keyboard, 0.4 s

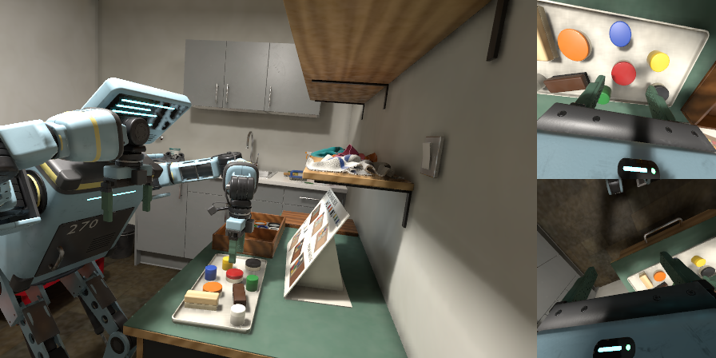R -346 230 741, 0 100 0, 39 0 92, 110. L -67 373 861, -1 100 1, 18 -1 98, 72. Base. Camera 1259, 1 15 99, 100 -9 0

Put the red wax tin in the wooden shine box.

L> f1 s2 x3
